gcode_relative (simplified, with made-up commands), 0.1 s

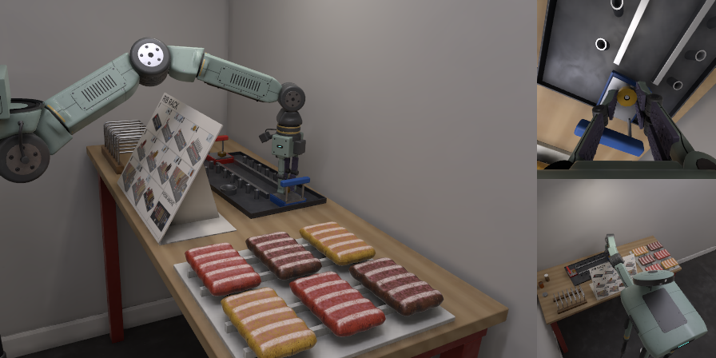R 874 -29 41, 0 0 -100, 83 55 0, 27. Base. Camera 272 -1135 505, 42 84 -34, 90 -43 5

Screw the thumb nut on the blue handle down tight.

G91 G1 X0.0 Y0.0 Z0.0 A-0.1 B0.0 C-1.5 S17.7
